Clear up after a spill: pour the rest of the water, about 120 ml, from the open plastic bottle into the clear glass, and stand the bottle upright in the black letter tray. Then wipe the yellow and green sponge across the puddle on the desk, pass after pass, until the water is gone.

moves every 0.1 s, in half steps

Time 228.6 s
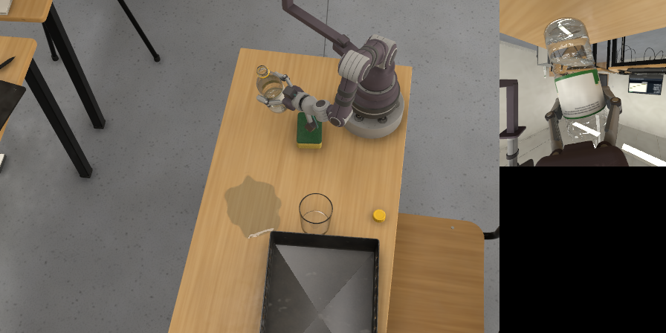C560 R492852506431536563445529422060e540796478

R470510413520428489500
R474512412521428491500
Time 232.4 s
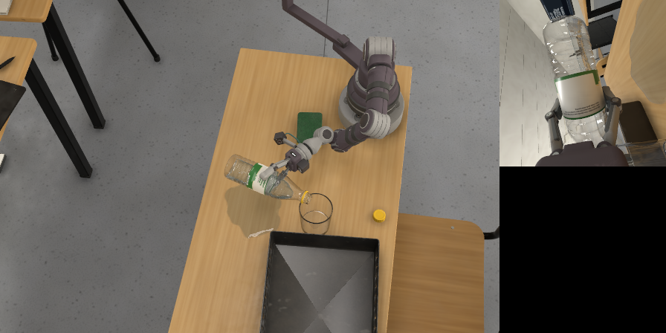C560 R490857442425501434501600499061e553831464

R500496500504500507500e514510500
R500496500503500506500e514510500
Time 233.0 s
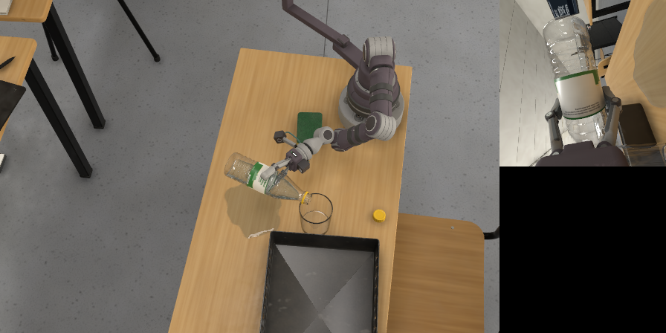C560 R490856442425499434496600502061e556833464

R503494500503500506500e513510502
R500494500503500506500e513508502
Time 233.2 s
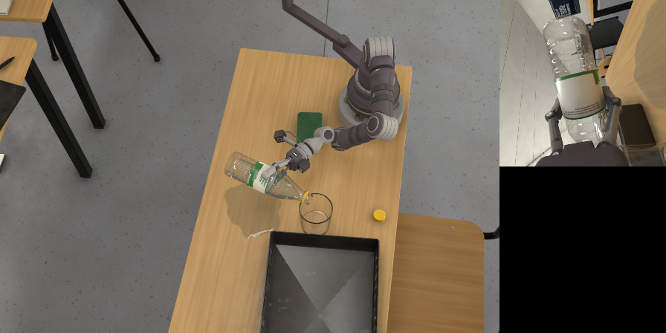C560 R490856442425498434495600503061e557834464

R501494499504500507500e513508502
R501494499504500507500e513510502
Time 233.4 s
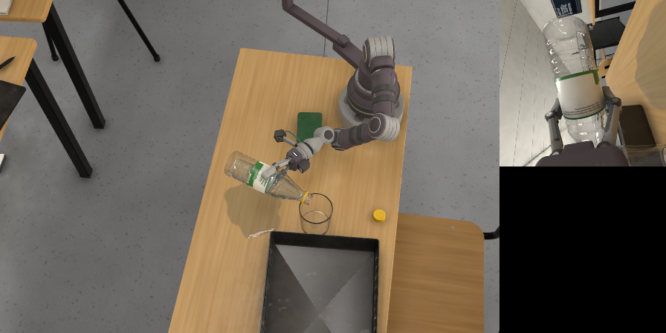C560 R490855442425497434493600504061e558835464

R501492499504500507500e513510502
R501492499503500506500e513508502
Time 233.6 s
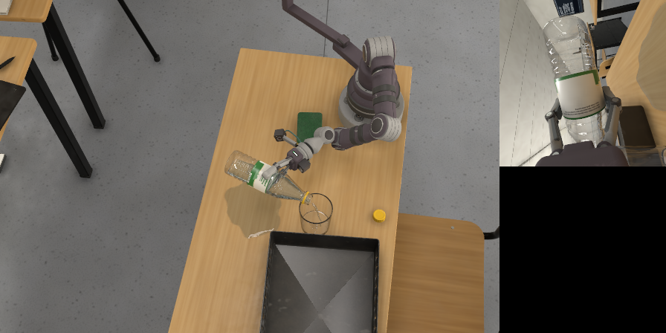C560 R490855442425496434491599505061e559836464

R501492499503500506500
R501492499503500506500
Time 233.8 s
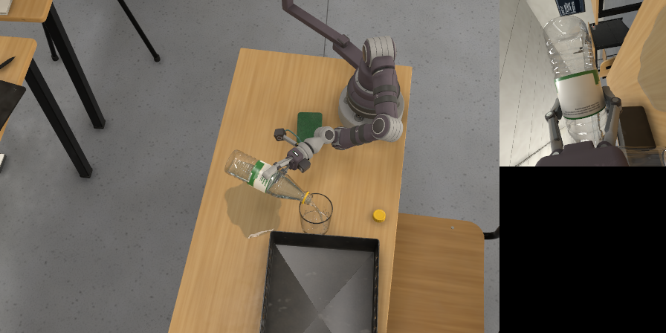C560 R490854442425496434489599506061e560836464

R501494499503500506500
R501494501503500506500
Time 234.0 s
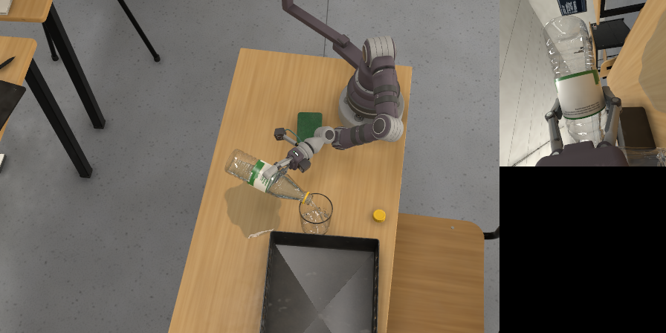C560 R490853442425495434488599506061e560836464

R503492500503500509500
R503492500503500509500
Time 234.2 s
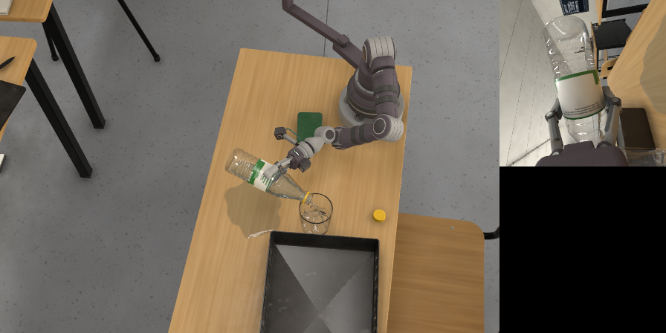C560 R491853442425494434486599507061e560836464

R501492499504500507500
R501492499504500507500
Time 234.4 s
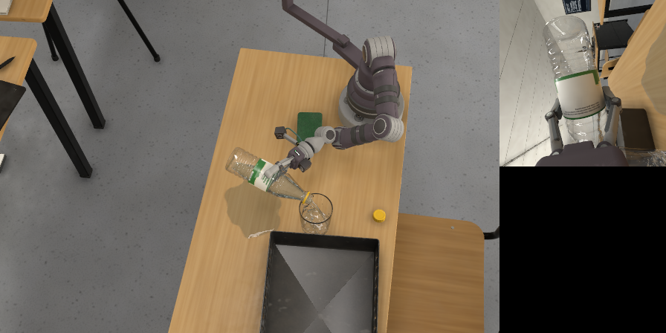C560 R491852442425493434483598508061e561837464

R501490499505500509500
R503488497505500511500
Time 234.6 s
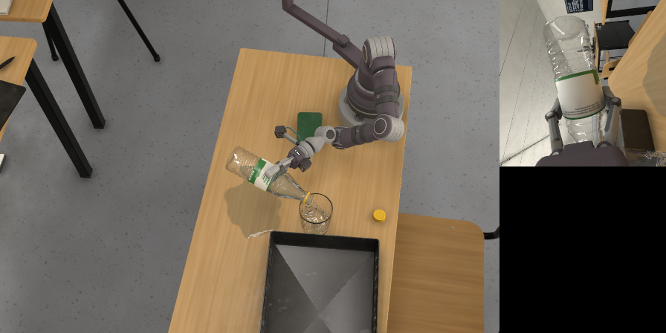C560 R491851442426492434481598510061e561837464

R504488499505500511500
R506486497507500513500
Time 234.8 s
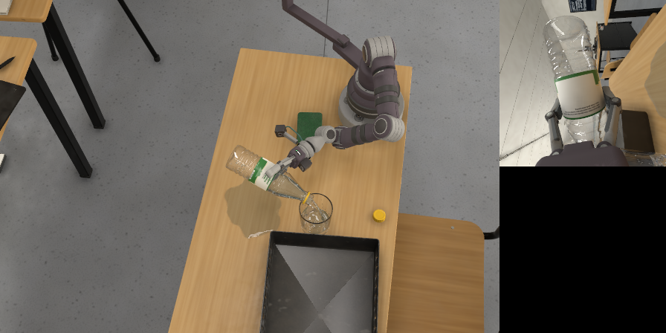C560 R491850442426490434477597511061e561837464

R506484497508500514500
R507482496508500517500
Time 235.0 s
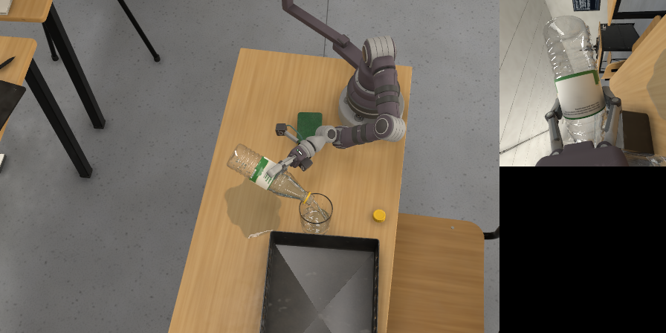C560 R492849441426489433473595514061e562836464

R509480495511500520500
R511478495511500523500
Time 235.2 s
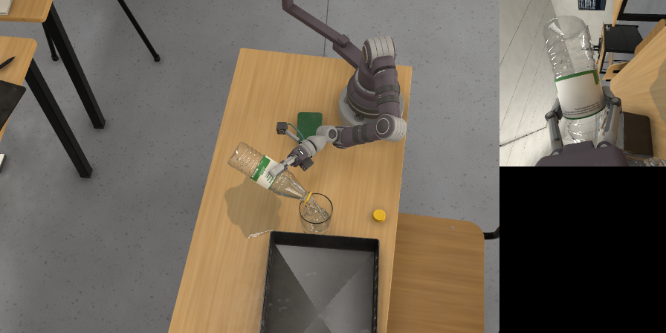C560 R493847441427487433468593517061e562837464

R513476493512500524500
R513476493512500527500
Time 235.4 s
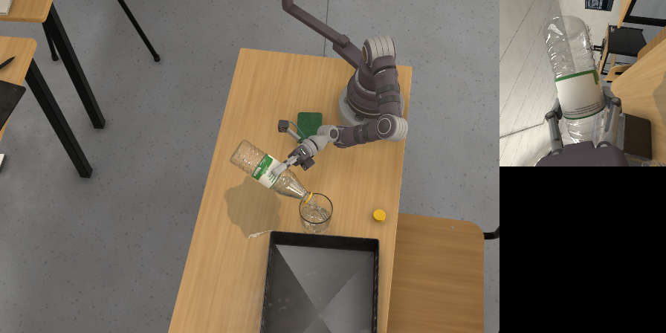C560 R494845440428484432461590520060e563837464

R513476493513500526500
R513480493511500523500
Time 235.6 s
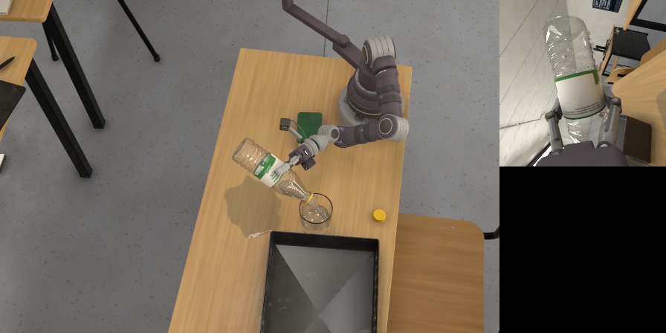C560 R495844440429481432456587522060e564837465

R509486495508500514500
hold
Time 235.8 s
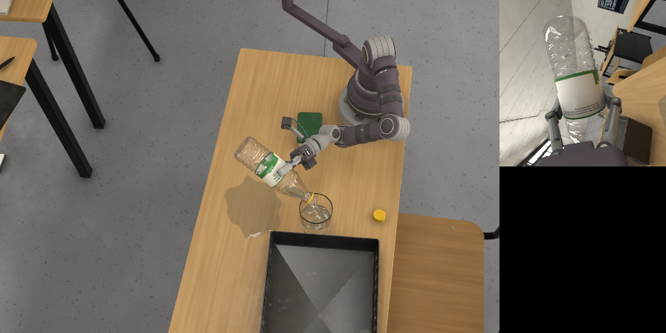C560 R496842439430479431451583525060e564837465

R501498499
hold
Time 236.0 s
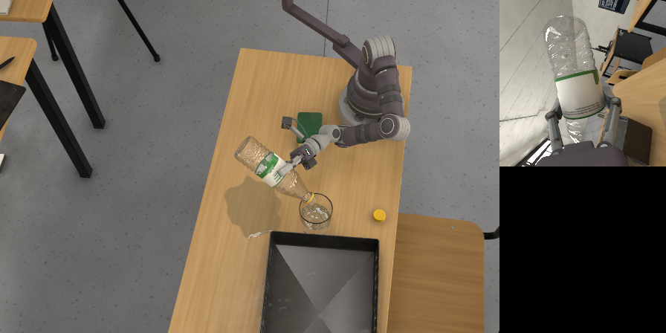C560 R496842439430479431450583525060e564837465

hold
hold
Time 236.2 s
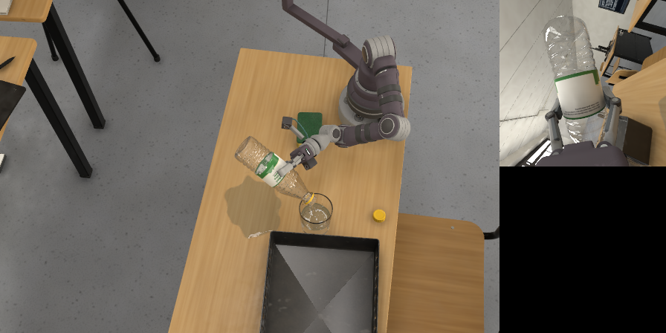C560 R496842439430479431450583525060e564837465

hold
R494502503496500493500
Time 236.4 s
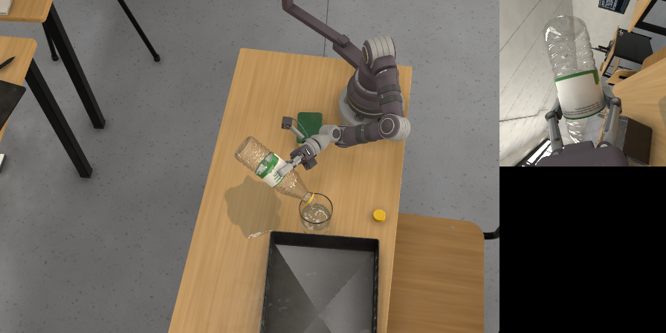C560 R496842439430479431451583525060e564837465

R489506505491500481500
R481510509483500467500
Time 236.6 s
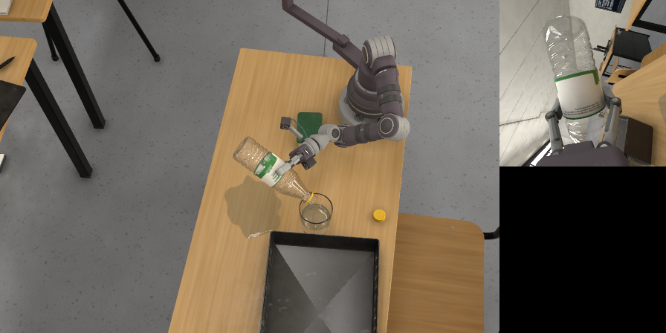C560 R495843440429481432455586523060e564836464

R477514513476500454500
R476516515471500443500
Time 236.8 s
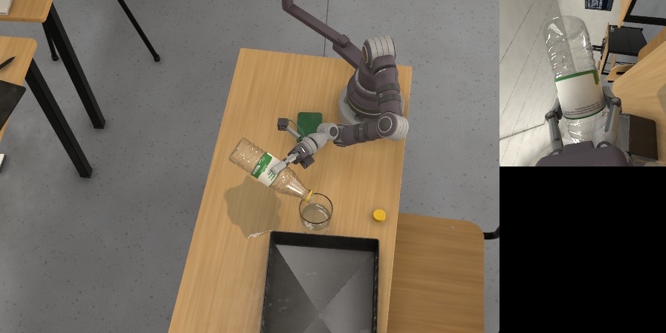C560 R493844441427486433467593516060e563835464

R478518512468500437500
R484518509467500435500
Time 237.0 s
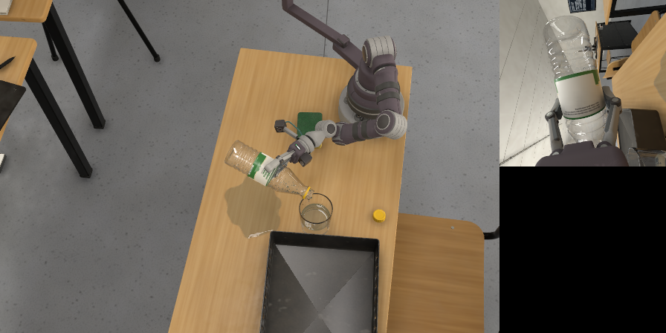C560 R491845442425494434485599507060e562832463

R493516501468500437500
R515500475469498438500
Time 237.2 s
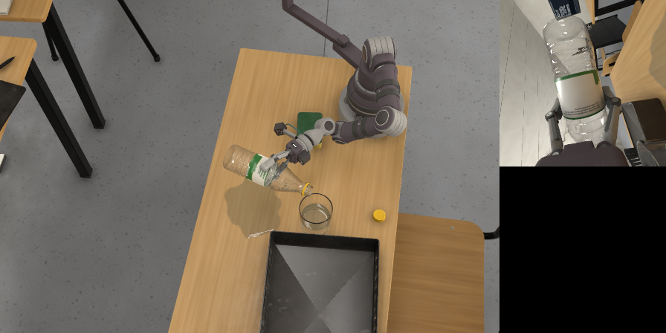C560 R490847442425501434503600498060e561827463

R541482445471496440500e522360520
R568466417469494438500e520328544
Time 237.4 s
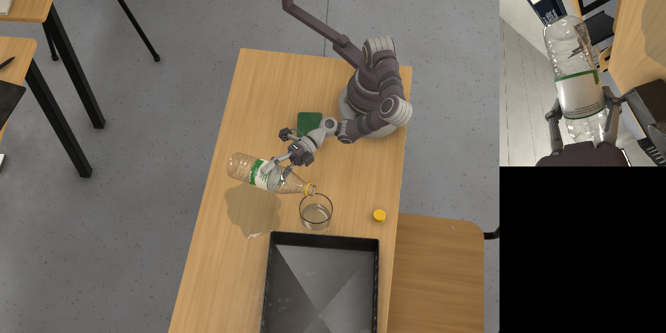C560 R493845437426508433520597489060e563818463

R585460401469492435500e502332567
R597456392468490431500e488364575
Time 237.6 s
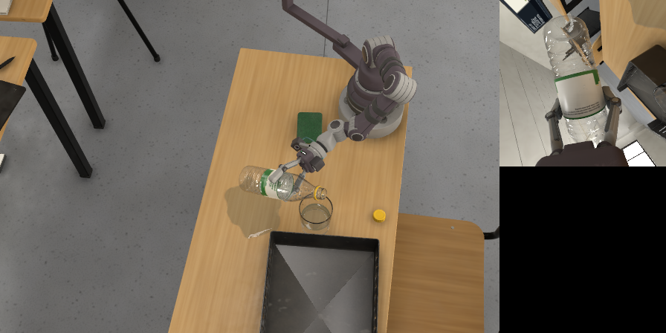C560 R500842429429515431538590481060e564803468

R599456390468490428500e480402569
R601460394467492427500e482438550
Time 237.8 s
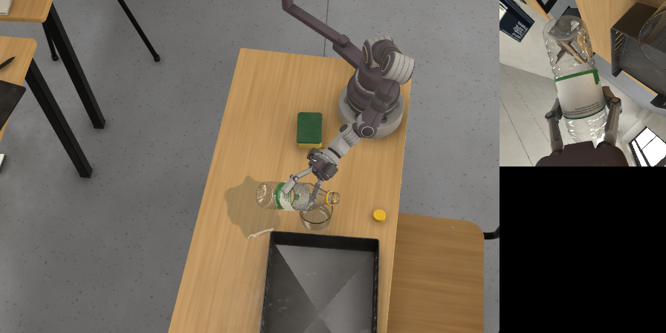C560 R509838420435523428556578474060e562794474

R596470401467496427500
R593486412467500424500
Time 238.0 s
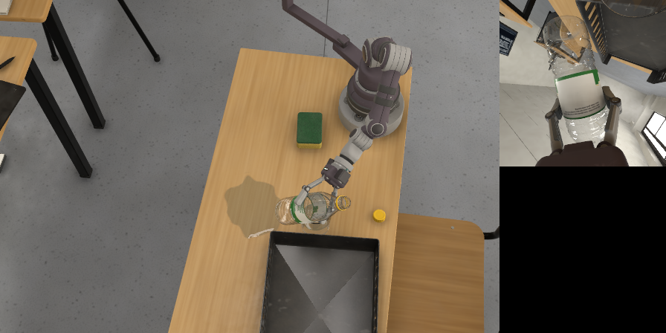C560 R517836412441529425571562468060e561790477

R589504422467502424500
R586526430467506424500
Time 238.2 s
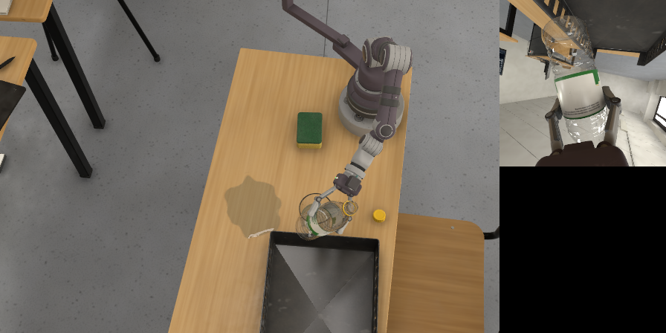C560 R524836405448534422583542463060e561790477

R580546439467508427500
R567570451471508437500
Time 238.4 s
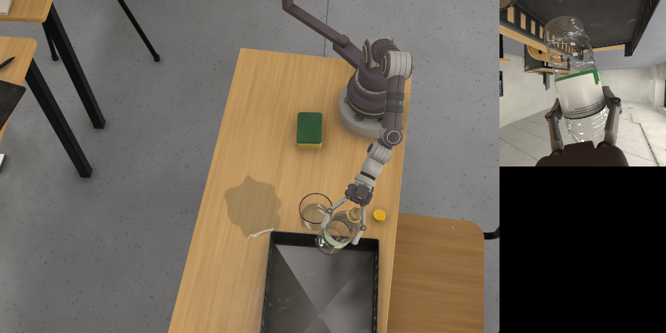C560 R531840400453537420588521458060e562793475

R552586462475508450500
R532592478484506468500
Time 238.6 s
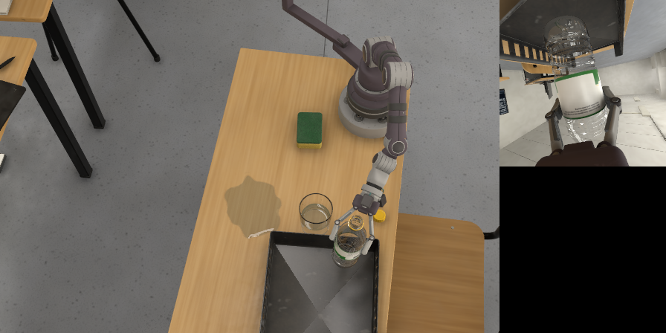C560 R535847397456537418589505455060e562797471

R516586491
R504572499
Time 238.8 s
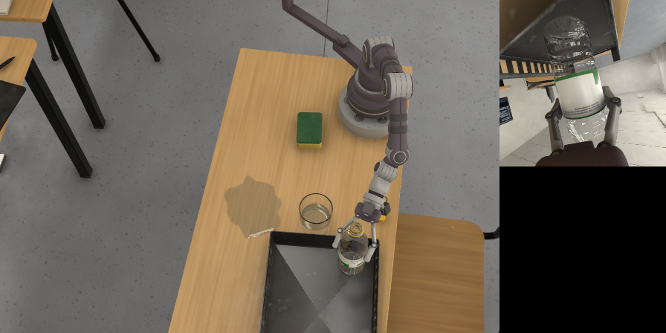C560 R536854396457537418589501454060e563802468

R500558500500500497500
R500542500
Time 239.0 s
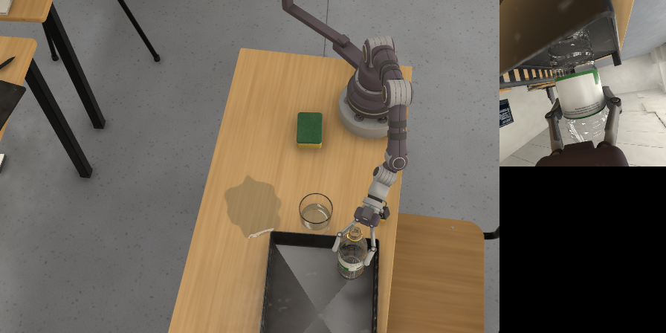C560 R536859396457537418589500454060e563806467

R500530500
R500518500
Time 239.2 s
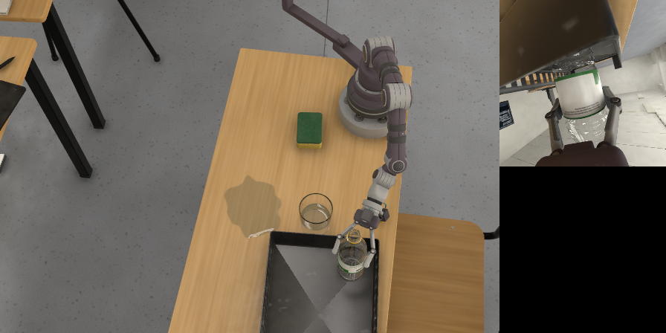C560 R537861396458538418589500454060e563808466

hold
hold
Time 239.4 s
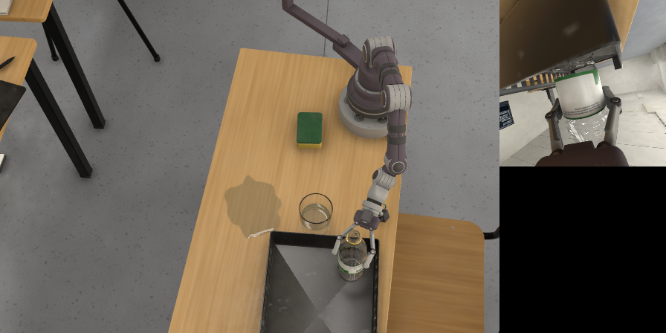C560 R537862396458537418589500454060e563809466

hold
R499502501500500500531
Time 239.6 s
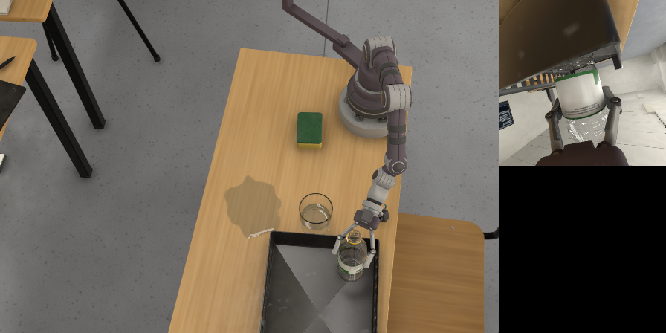C560 R537862396458537418589500454060e563809466

hold
hold
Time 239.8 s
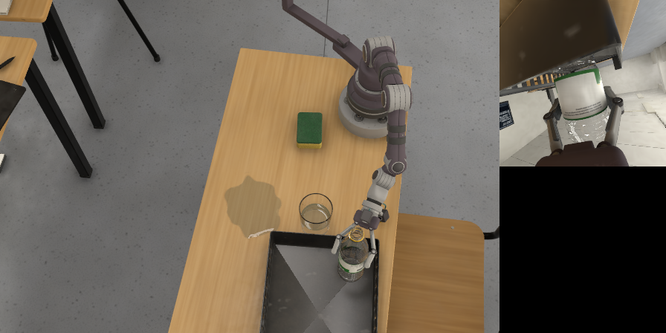C560 R536862397458537417589500454068e563809465

R500500500
hold
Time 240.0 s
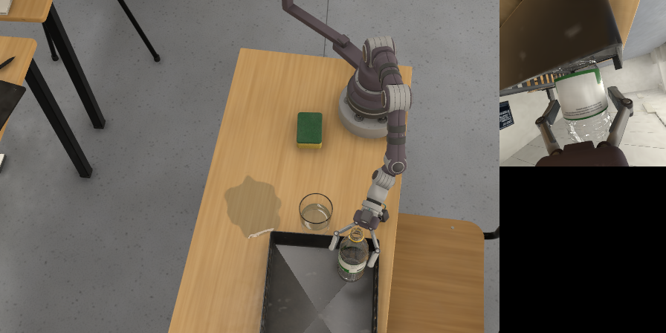C560 R536862397458537418589500454083e563809465

hold
hold
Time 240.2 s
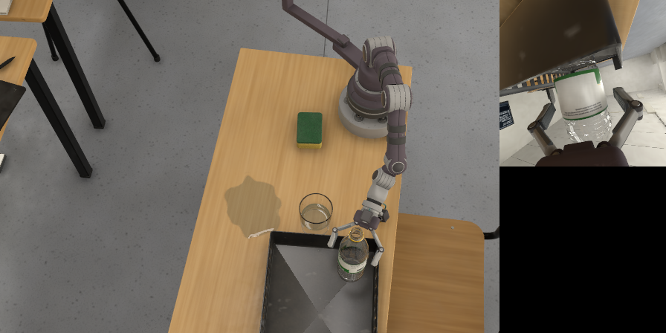C560 R536862396458537418589500454092e563809465

hold
hold
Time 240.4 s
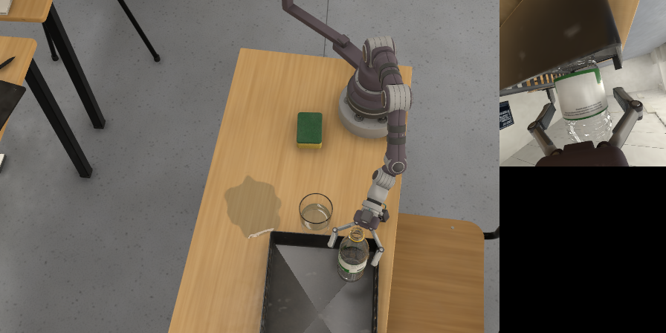C560 R536862396458537418589500454092e563809465

hold
hold
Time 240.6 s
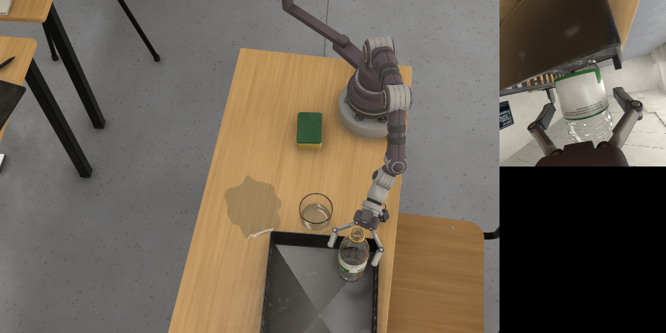C560 R536862396458537418589500454092e563809465

hold
R508498514
